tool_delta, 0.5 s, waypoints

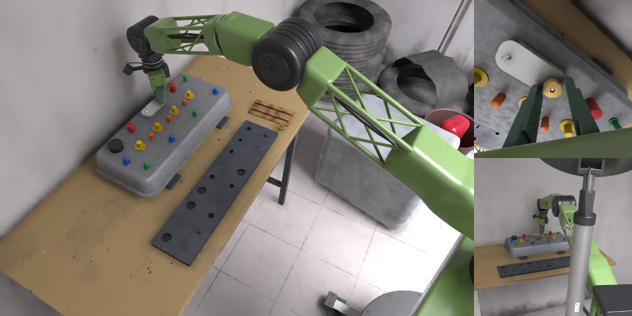R -260 827 932, -1 100 -1, -36 0 93, 34. Camera 933, 0 77 63, 100 0 0

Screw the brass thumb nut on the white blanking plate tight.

R501501500501500407500
